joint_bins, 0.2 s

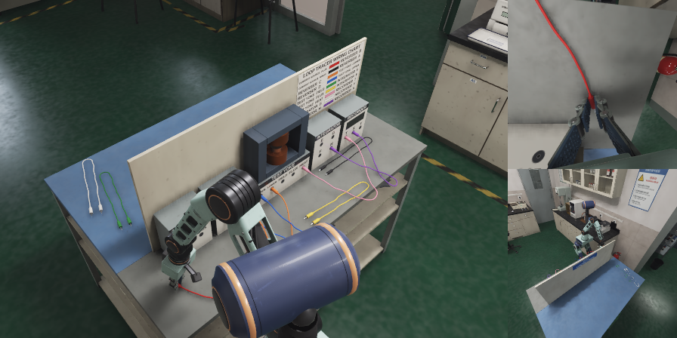R joints 0 27 8 126 -5 16 -6, 463 67 842, 19 6 -98, -30 95 0, 12. Torso joints 332. Base. Camera -254 390 2096, 52 -49 -70, -68 -73 0

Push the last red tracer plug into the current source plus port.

127 128 128 128 128 128 129 12 128 128 128 128
